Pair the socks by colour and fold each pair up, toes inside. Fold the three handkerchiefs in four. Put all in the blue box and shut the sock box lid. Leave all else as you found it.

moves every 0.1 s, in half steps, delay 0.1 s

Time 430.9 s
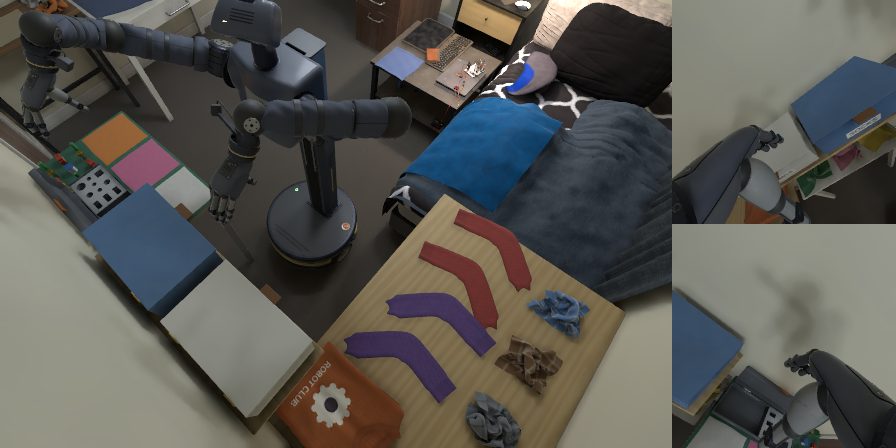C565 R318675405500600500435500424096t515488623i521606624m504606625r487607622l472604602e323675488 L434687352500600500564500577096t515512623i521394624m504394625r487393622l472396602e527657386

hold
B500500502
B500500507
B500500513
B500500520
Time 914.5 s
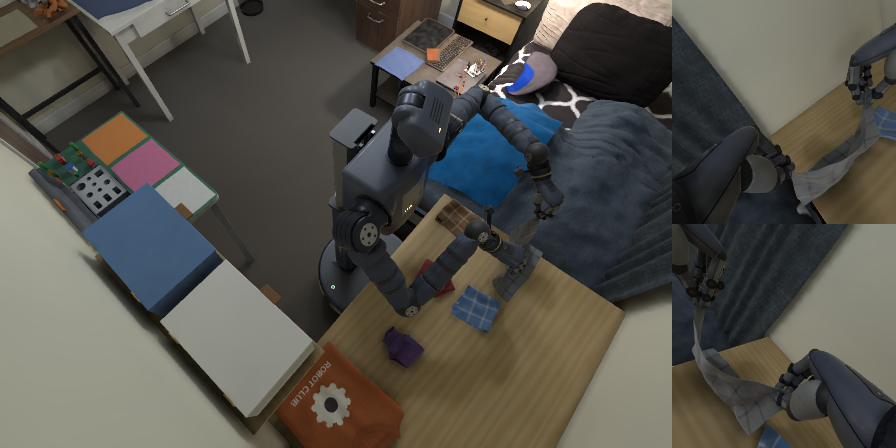C565 R636787347527596490590471467000t516544623i521557626m504555625r487550622l473552610e548788313 L669785388499594465447529579000t514454624i522449626m505451625r488453622l473451610e624753497

R480528514 L480528514498500499500
R481530516 L480528514
R483528514 L483528514
R483528514 L484528513
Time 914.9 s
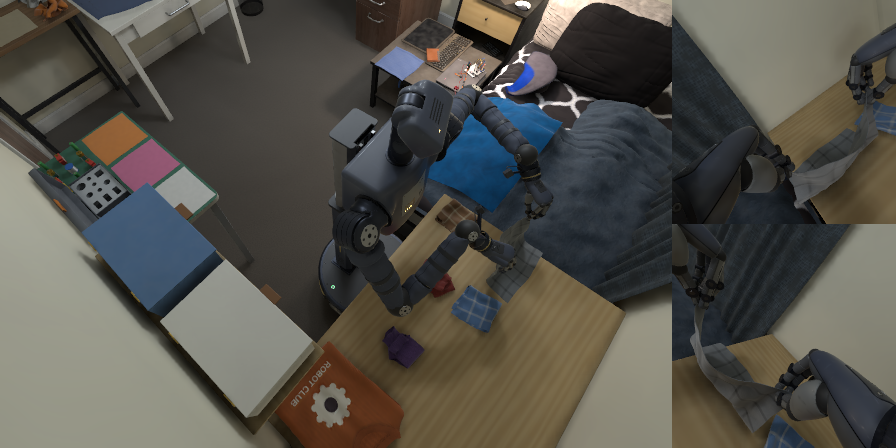C565 R632792350528596490590470467000t516544623i521557626m504555625r487550622l473552610e544790314 L665791391500594465447530579000t514454624i522449626m505451625r488453622l473451610e619755499

R484526513498500499500 L484528513
R485526511 L484526513
R487524510 L485524511
R487524510 L487522510
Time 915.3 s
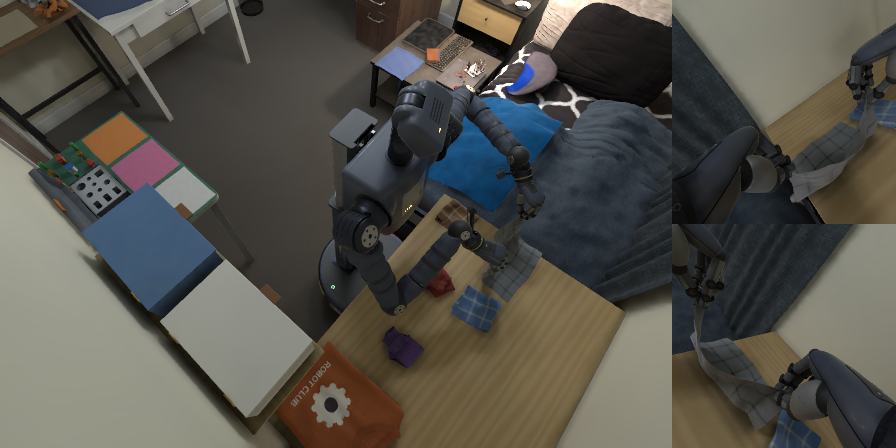C565 R629799352528595489589470467000t516544623i521557626m504555625r487550622l473552610e538794315 L661797394500594465447530579000t514454624i522449626m505451625r488453622l473451610e613758501

R488522508e486504498 L489522509498500499500
R491520508e487504497 L491520508
R491520508e487506500 L491518508
R492518506 L492516506
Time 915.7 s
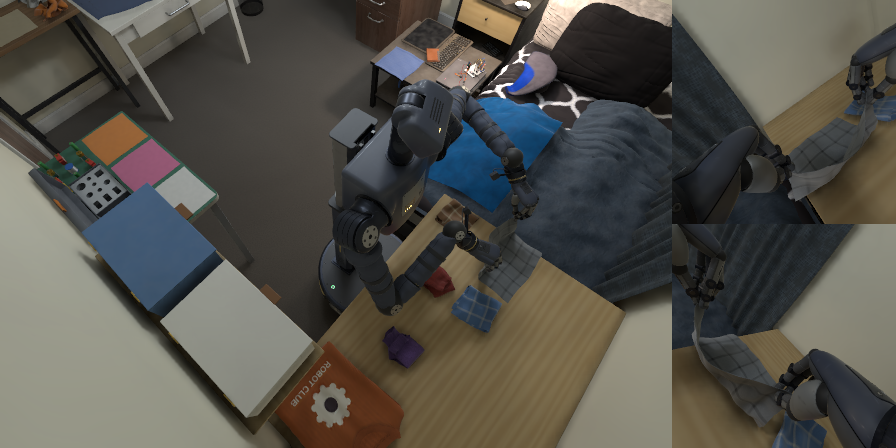C565 R626803354528595489590470467000t516544623i521557626m504555625r487550622l473552610e535795316 L659802396500593464447531579000t514454624i522449626m505451625r488453622l473451610e609759503

R493512505 L493514505
R496506502
hold
R500500500501500498500
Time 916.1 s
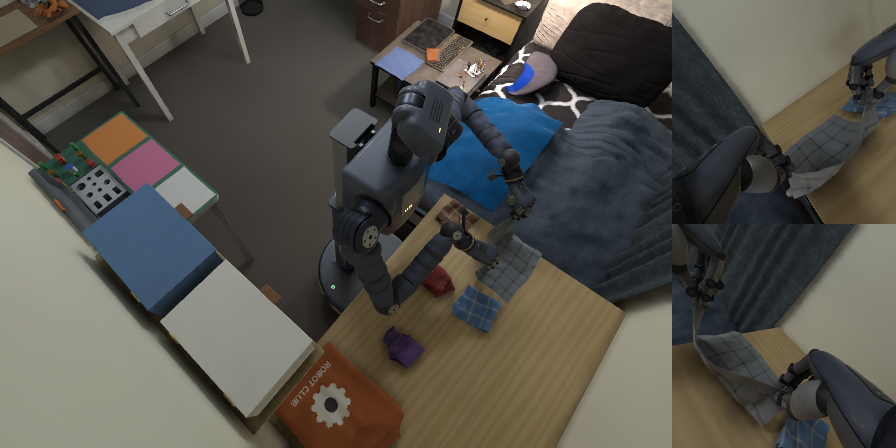C565 R625805355528595489590470467000t516544623i521557626m504555625r487550622l473552610e534795316 L658804397500593464447531579000t514454624i522449626m505451625r488453622l473451610e608760503

hold
hold
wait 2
R503498497500500503500 L505498494502500501500
R508494494503500505500 L512496489505500504500
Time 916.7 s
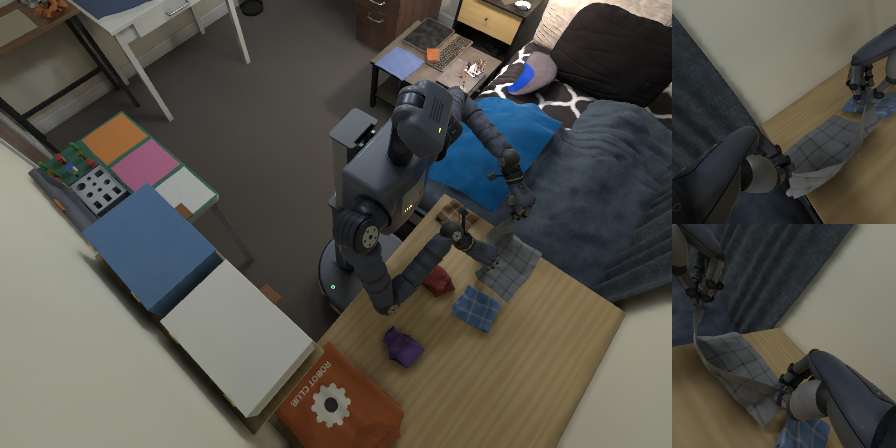C565 R626805355529595490589469467000t516544623i521557626m504555625r487550622l473552610e534796316 L658804397500593464447530579000t514454624i522449626m505451625r488453622l473451610e608760503

R513492488505500507500 L516494487506498505500
R515492486506500508500 L519494484508498507500
R516492485508500509500 L521494481510498506500
R518494482508502509500 L524494481510498506500
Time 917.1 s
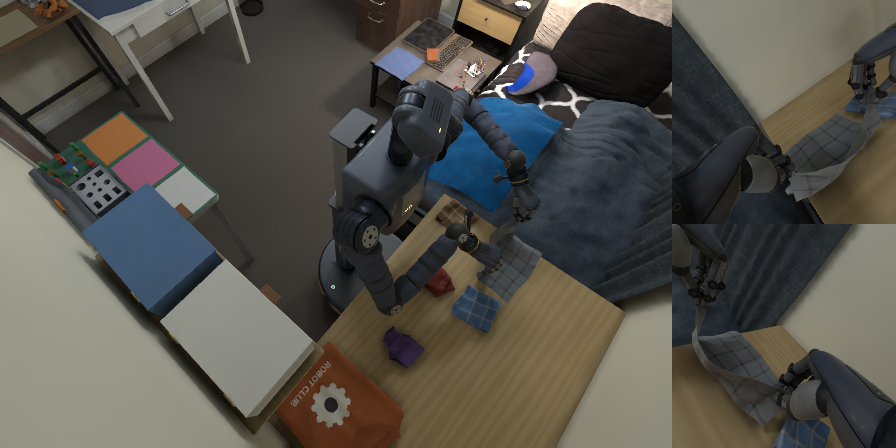C565 R628804353523597494591476466000t516544623i521557626m504555625r487550622l473552610e538794315 L662803394496595469445524580000t514454624i522449626m505451625r488453622l473451610e616759498

R520496480506502511500 L525496480510498506500
R521496481508500512500 L527498478512498508500
R524498478511500512500 L528500477512498508500
R526500475511502512500 L529502475512498510500
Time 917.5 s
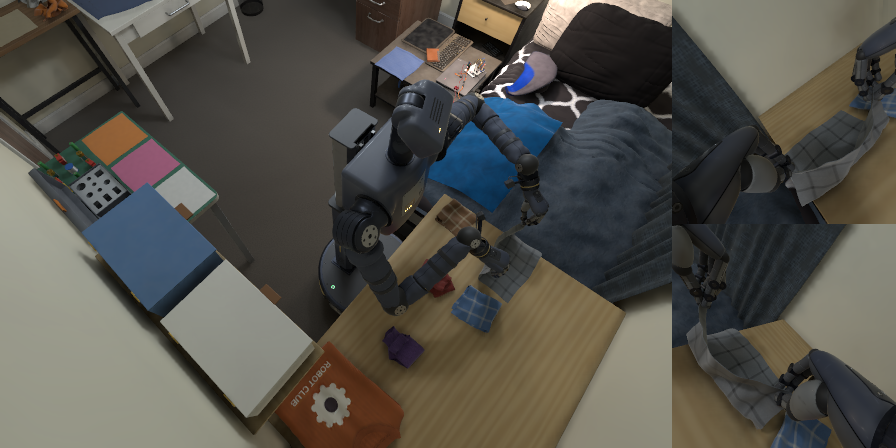C565 R632803349515599500592486464000t516544623i521557626m504555625r487550622l473552610e542791315 L668802389491597478443513581000t514454624i522449626m505451625r488453622l473451610e625762491

R528504474510502513500 L529506472512498510500
R529508475510502513500 L531508474513498509500
R531512474510502513500e526482494 L531512474513498509500
R529514472510502513500e526480494 L529512475513496509500
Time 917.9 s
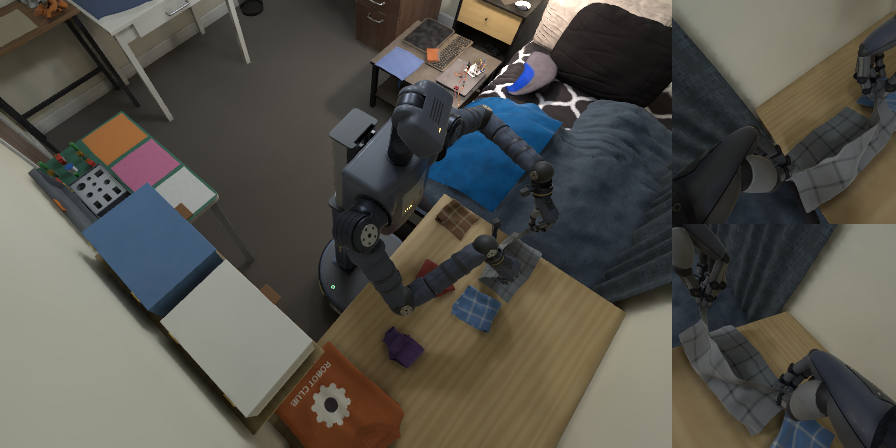C565 R638804344506600506593497462000t516544623i521557626m504555625r487550622l473552610e547789315 L673804385485598486441502581000t514454624i522449626m505451625r488453622l473451610e630766482

R526514475510504513500t501513495i499489497m500495498 L526514475513496509500
R524516478510504513500t501511495i499490497m500496498 L525516477513498509500
R521518479508502512500r500499500 L523518480512498508500
R521518481508502512500t501512495i500490496m500496498l500499500 L520518480512498508500
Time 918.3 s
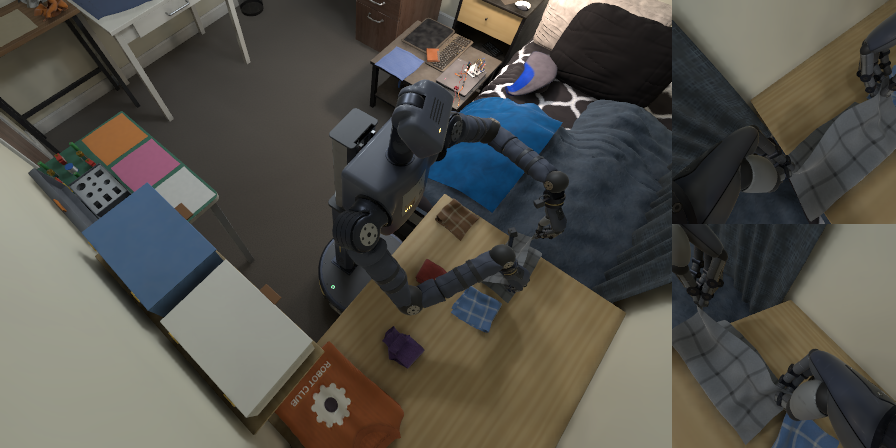C565 R644808338494599515591512461000t516544623i520556626m504554625r487550622l473552610e553785314 L680807379477597497440488579000t514454624i522449626m505450625r488453622l473451610e638770467

R517520483508502512500 L517520483512498508500
R516522485508502509500 L516522485510500506500
R515522489506502508500e515486497 L515522486508500507500
R512520489505502507500e515484492 L513520488508498507500
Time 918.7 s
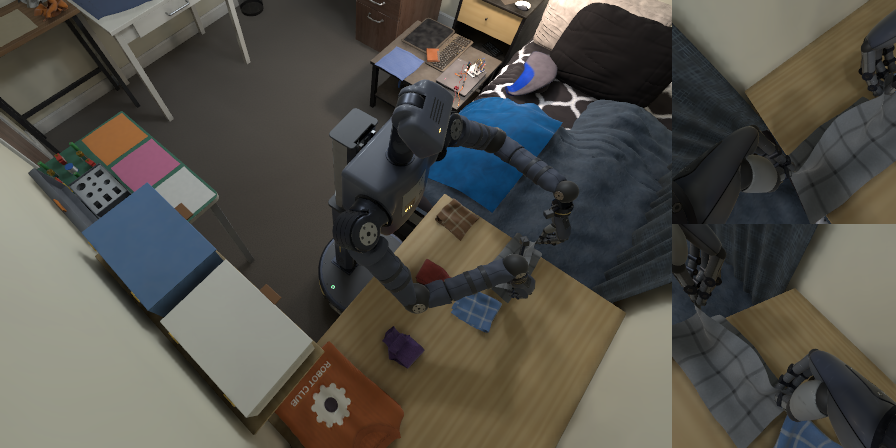C565 R647812335486597520590521461000t515544623i521556626m504554625r487549622l473551610e556783315 L683811376472596504440479578000t514454624i522449626m505450625r488453622l473451610e640771460

R509516489505500507500e513484490 L509518492507498504500
R507514492503500505500e511486491 L508512494506500502500
R505508497 L504506495
hold
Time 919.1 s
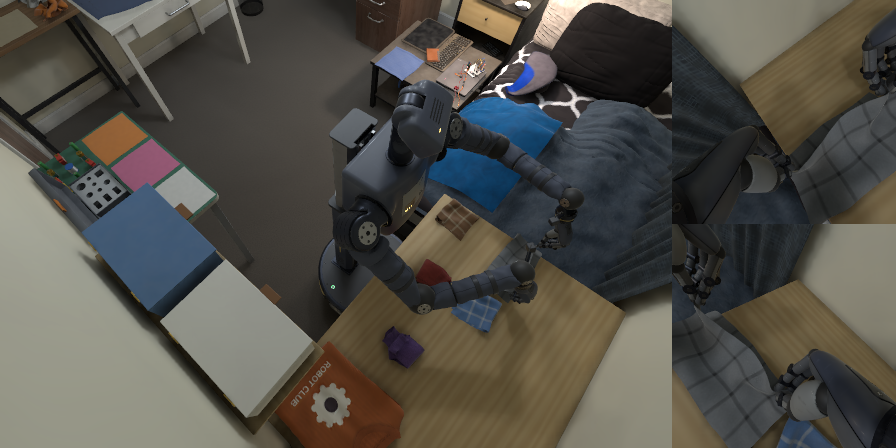C565 R649816334481595524588527461000t514544623i521555625m504554625r487549622l473551610e559779313 L685815374468594509441473576000t514454624i522449626m505450625r488453622l473451610e642771454

hold
hold
R503504497502500504500 L504506498503500503500
R505510494503500508500e511484494 L507512495506500505500
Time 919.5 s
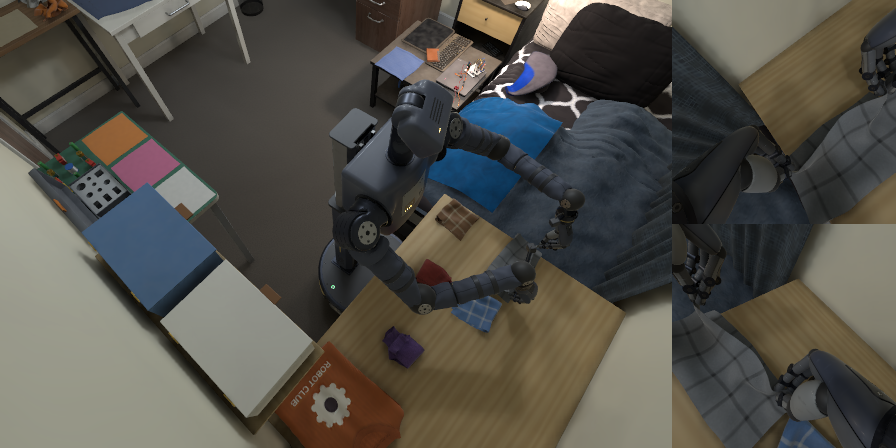C565 R650816333481595524588527461000t514544623i521555625m504554625r487549622l473551610e560779313 L685815374468594509441473576000t514454624i522449626m505450625r488453622l473451610e642771453

R509514492503500508500e516478490 L509516492508500507500
R510516488503500508500e518478494 L511516491509500505500
R511516491505500510500e520478501 L511518491509500505500
R509516492505500510500e521478503 L511516491508498507500
